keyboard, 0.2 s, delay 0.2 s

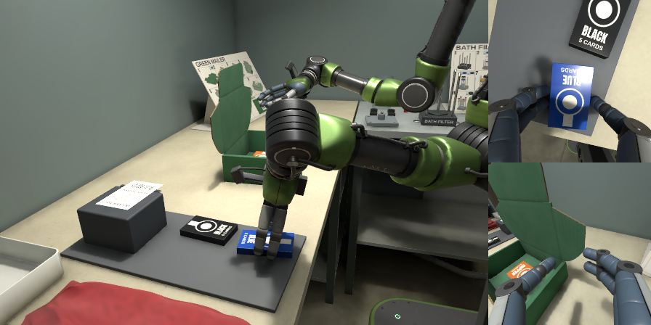R 60 239 1115, -90 34 -28, -30 0 95, 40, tips 0 -29 146, 12 28 147, -12 28 147. L 27 365 547, -20 98 3, 18 1 98, 60, tips 0 39 146, 12 -37 146, -12 -39 147. Base. Camera 393, -2 37 93, 100 4 0

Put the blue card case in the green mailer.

R> x1 L> x20 thumb 0 -16 -3 index 0 13 -1 middle 0 9 -2
